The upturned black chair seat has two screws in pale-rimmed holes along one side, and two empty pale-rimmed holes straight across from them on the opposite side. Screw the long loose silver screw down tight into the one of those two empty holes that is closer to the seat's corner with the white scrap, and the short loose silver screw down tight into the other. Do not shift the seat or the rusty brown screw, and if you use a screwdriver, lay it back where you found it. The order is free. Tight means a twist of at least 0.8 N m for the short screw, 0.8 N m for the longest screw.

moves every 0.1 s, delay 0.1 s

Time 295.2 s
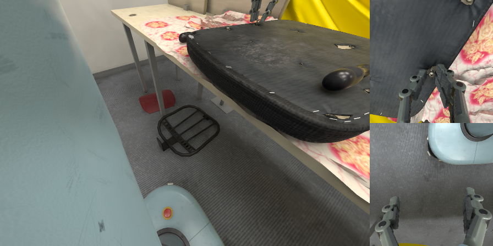C552 R560587195501600501445500584104e493541151 L567527392500600500426500567019e514488336

L500499500500445500500
L499499500499444500500
L499500499499444499500
L499500500500444499500
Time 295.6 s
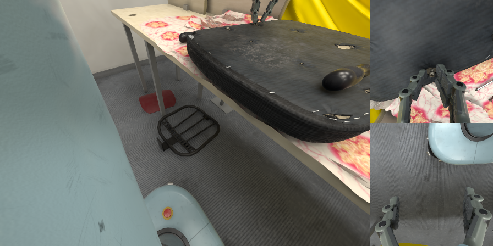C552 R560587195501600501446500584104e493541151 L567527392500600499400500493019e514488336

L500500500500444500500
L500500500500444500500
L500500499500444500500
L499500499500444500500
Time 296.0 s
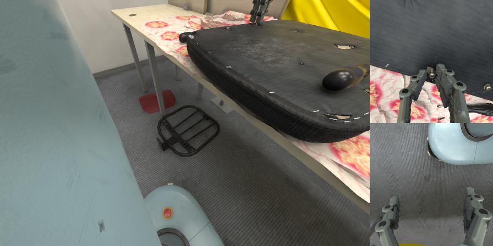C552 R560587195501600501446500584104e493541151 L567528392500600500438500422019e514489336

L499500500500444499500
L499500500500444499500
L499500500499443500500
L500500500500451500490
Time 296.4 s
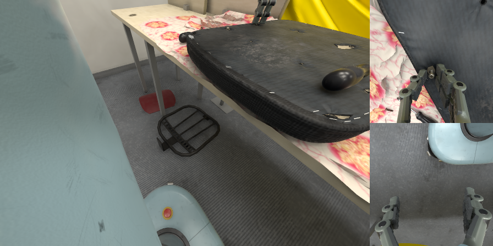C552 R560587195501600501446500584104e493541151 L567528392501600500505500400019e513490336

L500500500500492500500
L500500499500535500500
L500498500500556500500
L500498500501560500500
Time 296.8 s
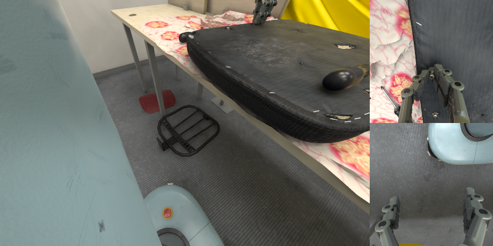C552 R560587195501600501446500584104e493541151 L567528392500600500510500400009e513489336

L500498499500561500500
L500498499500561500500
L500498500500561500500
L499498500501561500500
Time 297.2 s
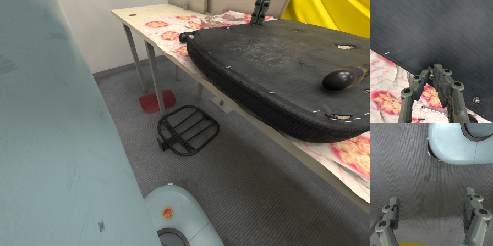C552 R560587195501600501446500584104e493541151 L567528392500600499429500430009e513489336

L499498500501560500500
L499498500500560501500
L499498500500561501500
L499498500501561500500
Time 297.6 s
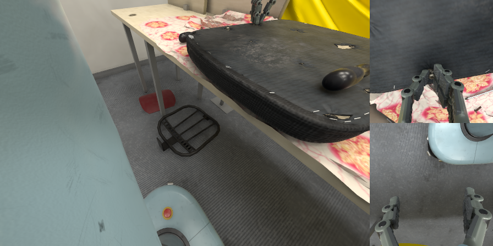C552 R560587195501600501445500584104e493541151 L567529392500600499400500500009e514489336

L499498500501560500500
L499498500500560500500
L499498500500561501500
L499498501501561501500
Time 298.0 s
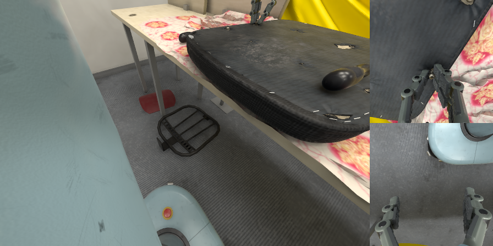C552 R560587195501600501445500584104e493541151 L567529392500600499446501584009e514489336

L500498501501561500500
L500498501500560500500
L500498501501560500500
L500498501501561500500
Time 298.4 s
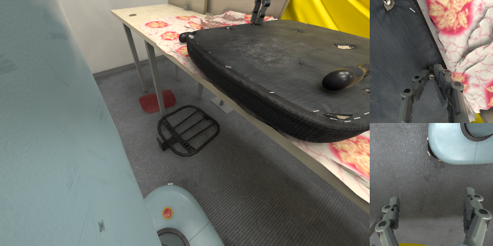C552 R560587195501600501446500584104e493541151 L567529392499600499532501595009e514489336

L500498501501561500500
L500498501501561500500
L500498500501560500500
L500498500500560500500
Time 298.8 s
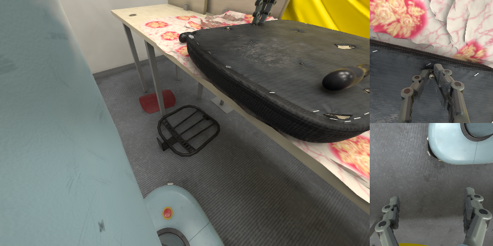C552 R560587195501600501446500584104e493541151 L567529392500600500594500534009e514490336

L500498500500561500500
L500498500500557500500
L500498500501536500500
hold
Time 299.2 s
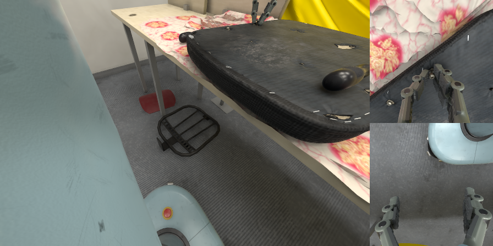C552 R560587195501600501446500584104e493541151 L567529392500600500589500454009e513490336

L500498500500502500500
hold
hold
L500498500500475500508
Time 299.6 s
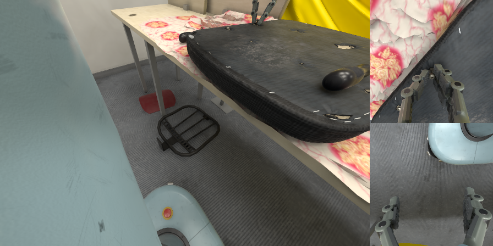C552 R560587195501600501445500584104e493541151 L567529392500600500586500450009e513490336

L500498500500450499500
L500499500500440499500
L499501499500440500500
L500500499499440500500
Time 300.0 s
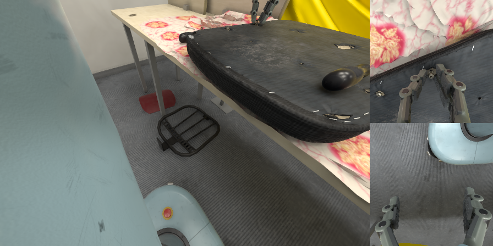C552 R560587195501600501445500584104e493541151 L567528392500600501599500516017e514490336

L500499499499440500500
L500499500500439500500
L500500500500439500500
L500500499500440500500
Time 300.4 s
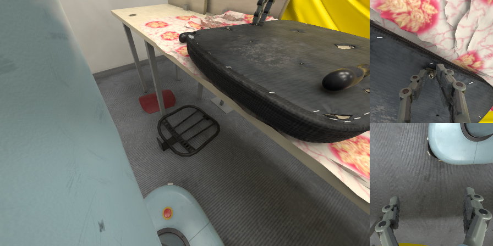C552 R560587195501600501446500584104e493541151 L567528392499600500559500581017e514489336

L499499500500440499500
L500499500500439499500
L500500500499439500500
L500500499499440500500
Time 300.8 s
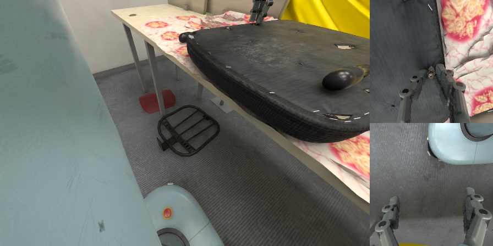C552 R560587195501600501446500584104e493541151 L567528392500600500464500593017e514488336

L499499499500440500500
L499500500500439500500
L500500500500439499500
L500499500500440499500
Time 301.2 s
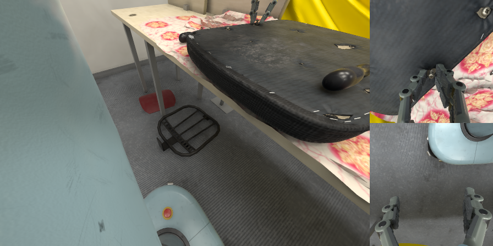C552 R560587195501600501446500584104e493541151 L567528392500600499405500530017e514489336

L500499500500440500500
L500499500500439500500
L500500500500439499500
L499500500500439499500
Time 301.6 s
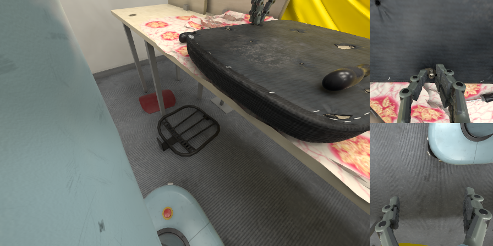C552 R560587195501600501445500584104e493541151 L567528392500600500416500445017e514489336

L499499500500440499500
L500499500499440500500
L500499500499439500500
L500499500500439500500
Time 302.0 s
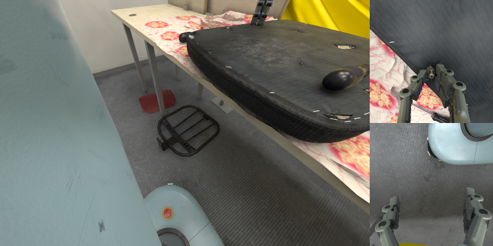C552 R560587195501600501445500584104e493541151 L567528392500600500479500402017e513489336

L500500499500448500491
L500500499500489500500
L500500500501534500500
L500499500501556500500
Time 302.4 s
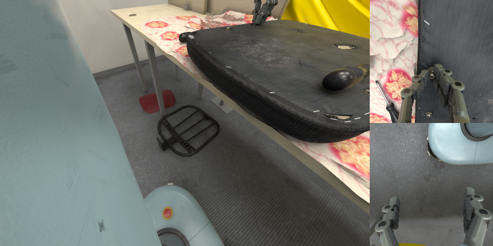C552 R560587195501600501446500584104e493541151 L567528392500600500531500405009e513489336

L500499499500560500500
L500499499500561500500
L500499499500561500500
L499499500500561501500
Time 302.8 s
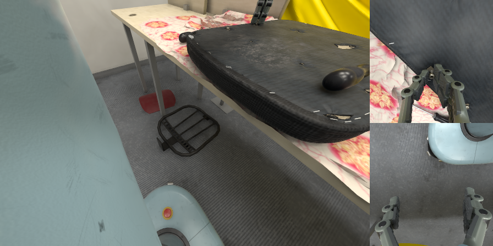C552 R560587195501600501446500584104e493541151 L567528392501600500446500416009e513490336

L499499500500561501500
L499499500500561500500
L499499500500560500500
L499499500501560500500
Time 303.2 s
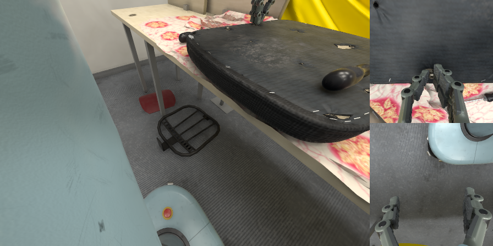C552 R560587195501600501445500584104e493541151 L567528392500600499401500490009e513489336

L500499500501561500500
L499499500500561501500
L499499500500560501500
L499499501501560500500
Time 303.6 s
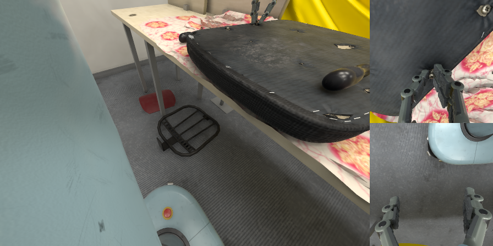C552 R560587195501600501445500584104e493541151 L567529392500600499429500571009e514489336

L500499501501561500500
L500499501501561500500
L500499501501560500500
L500499501501560500500
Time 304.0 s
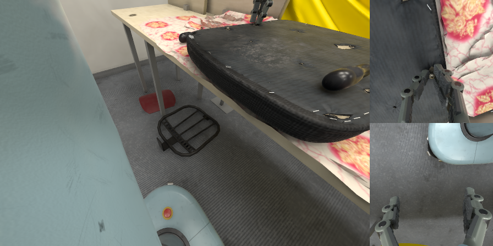C552 R560587195501600501446500584104e493541151 L567529392500600500511500599009e514489336

L500499501501561500500
L500499501501561500500
L500499501501561500500
L500499500501560501500
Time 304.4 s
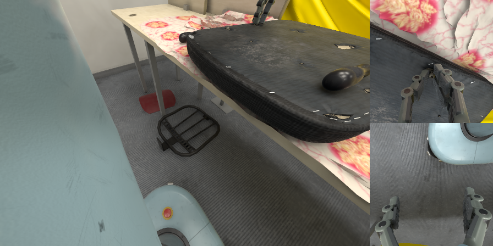C552 R560587195501600501446500584104e493541151 L567529392500600500584500554009e513490336

L500499500501560501500
L500499500500561500500
L500499500500557500500
L500499500500536500500
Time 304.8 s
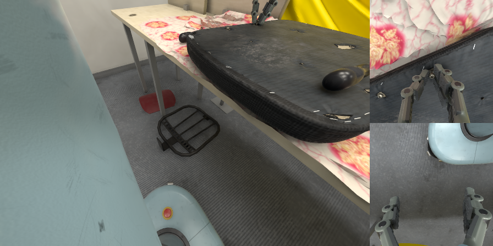C552 R560587195501600501446500584104e493541151 L567529392500600501598500480009e513490336

hold
L500499500500502500500
hold
hold
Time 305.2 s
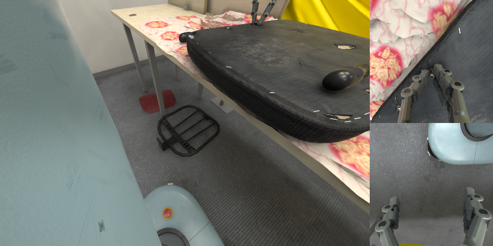C552 R560587195501600501446500584104e493541151 L567529392500600500586500450009e513490336

L500499500500475500508
L500499500500450499500
L500499499500440499500
L500500499500440500500
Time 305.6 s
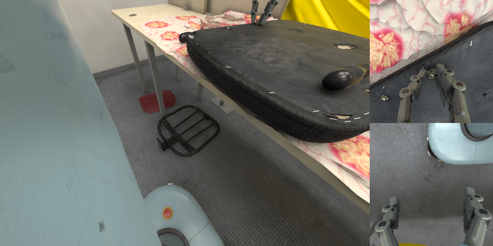C552 R560587195501600501445500584104e493541151 L567528392500600501600500505017e513490336

L500500500499440500500
L500499500499440500500
L499499500500439500500
L500499499500439500500
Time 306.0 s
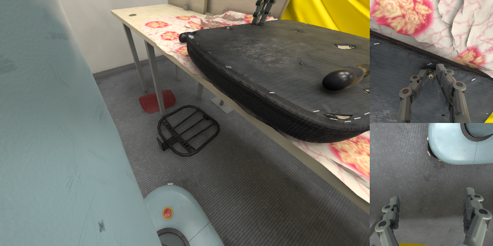C552 R560587195501600501445500584104e493541151 L567528392499600500559500581017e514489336

L500500499500439499500
L500500500500440499500
L499500500499440500500
L500499500499439500500
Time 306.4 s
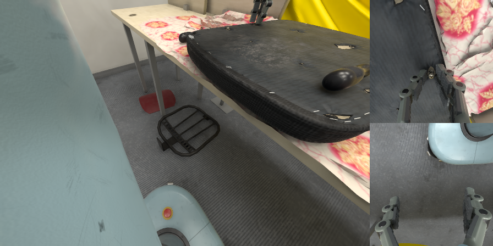C552 R560587195501600501446500584104e493541151 L567529392500600500486500599017e514489336

L500499500500439500500
L500500500500440500500
L500500500500440500500
L500499499500439499500
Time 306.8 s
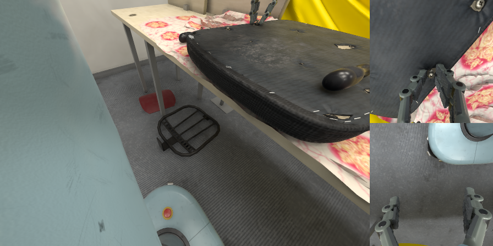C552 R560587195501600501446500584104e493541151 L567529392499600500409500541017e514488336

L499499499500439499500
L499500500500440500500
L500500500499440500500
L500499500500439499500
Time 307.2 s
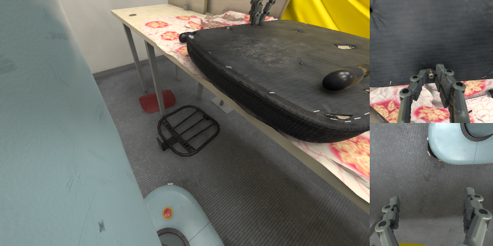C552 R560587195501600501446500584104e493541151 L567529392500600499411500455017e514489336

L500499500500439499500
L500500500500440500500
L500500500500440500500
L500499500500439499500
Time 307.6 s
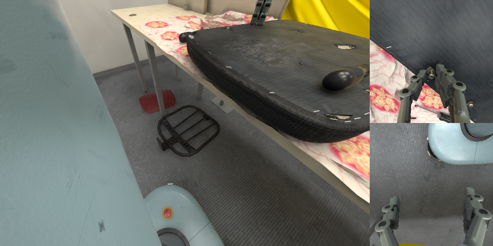C552 R560587195501600501445500584104e493541151 L567529392500600500479500402017e514489336

L499499500500439499500
L499499500500448500491
L500500500500489500500
L500500500500534500500
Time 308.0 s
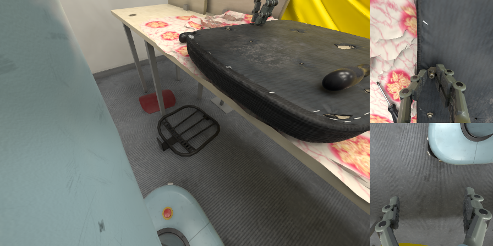C552 R560587195501600501445500584104e493541151 L567528392500600500543500410015e513490336

L500500500500556500500
L500499499500560500500
L500499499500561500500
L500499499500561501500
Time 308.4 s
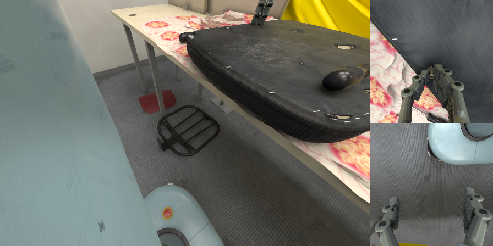C552 R560587195501600501446500584104e493541151 L567529392501600500456500410009e513489336

L500499500501561501500
L499499500500561500500
L499499500500560500500
L499499500500560500500
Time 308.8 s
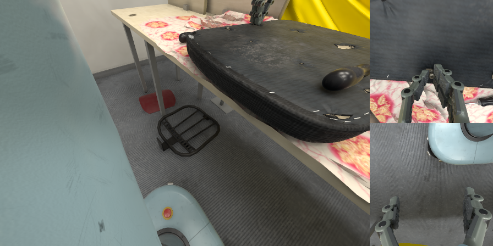C552 R560587195501600501445500584104e493541151 L567529392500600499402500478009e514489336

L499499500501561500500
L499499500501561500500
L499499500501560501500
L499499500500560501500
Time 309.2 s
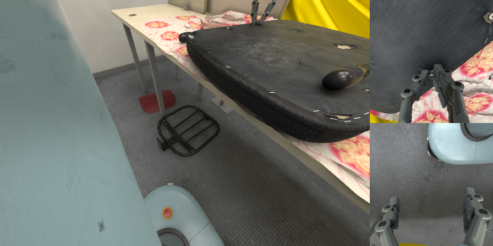C552 R560587195501600501445500584104e493541151 L567529392500600500422500562009e514489336

L500499501500561501500
L500499501500561500500
L499499501501560500500
L499499501501560500500
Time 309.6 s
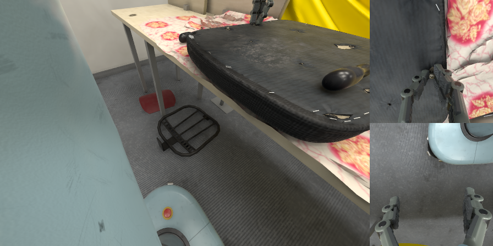C552 R560587195501600501445500584104e493541151 L567529392499600499488501599009e514488336

L500499501501561500500
L500499501501561500500
L500499501501561500500
L500499501500560500500
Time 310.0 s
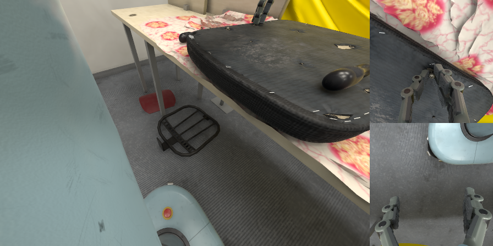C552 R560587195501600501446500584104e493541151 L567529392500600500577500563009e514490336

L500499501500560500500
L500499500501561500500
L500499500501561500500
L501499500501557500500
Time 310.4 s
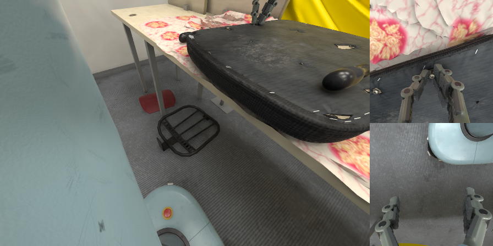C552 R560587195501600501446500584104e493541151 L567529392500600500598500480009e513490336

L501499500500536500500
hold
L500499500500502500500
hold
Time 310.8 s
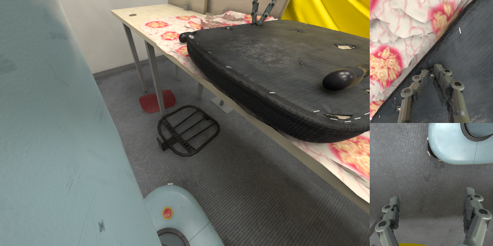C552 R560587195501600501446500584104e493541151 L567529392500600500586500450009e513490336

hold
L500499500500475500508
L500499500500450499500
L500499500500440499500
L500499500500440500500
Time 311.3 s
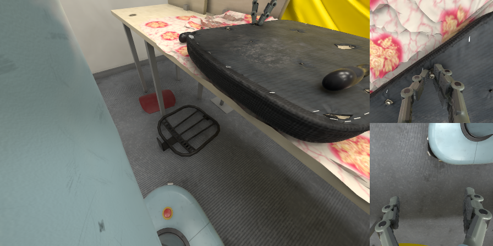C552 R560587195501600501445500584104e493541151 L567529392500600500600500493009e513490336

L500499500500439500500
L501499500500439500500
L500499500500439500500
L500499499500440500500
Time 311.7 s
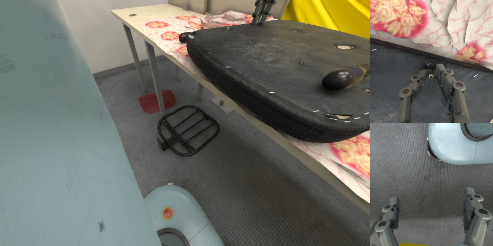C552 R560587195501600501445500584104e493541151 L567529392500600500575500566017e514489336

L499500499500440499500
L500500500500439499500
L500500500499439500500
L500499500499440500500
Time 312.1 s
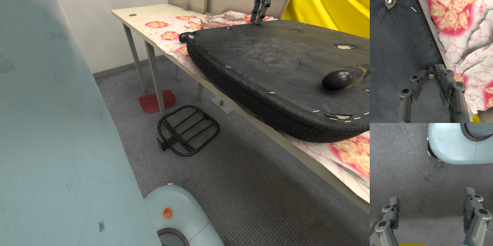C552 R560587195501600501446500584104e493541151 L567529392500600500485500599017e514489336

L500499500500440500500
L499500500500439500500
L500500499500439499500
L499500499500440499500
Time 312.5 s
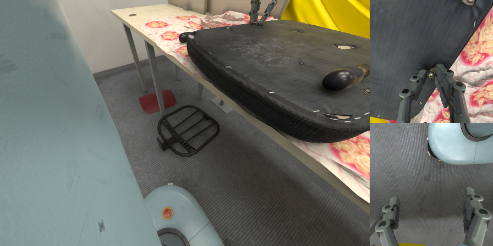C552 R560587195501600501446500584104e493541151 L567529392499600500420500560017e514488336

L499499500500440500500
L500499500500439500500
L501499500500439499500
L500500500500440499500
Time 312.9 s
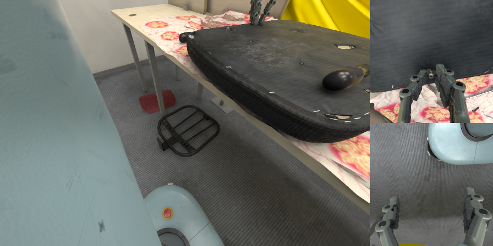C552 R560587195501600501445500584104e493541151 L567529392500600500406500465017e514489336

L499499500499440499500
L499499500499439500500
L500499500500439500500
L500500500500440500500
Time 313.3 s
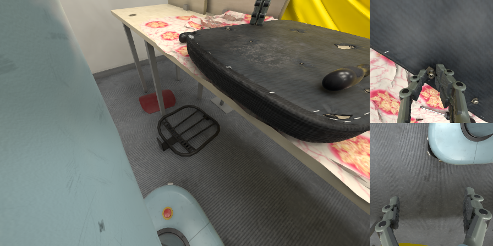C552 R560587195501600501445500584104e493541151 L567529392500600499469500405017e513489336

L500500500500440500500
L500499500500447500491
L500499499500489500500
L500500500500534500500
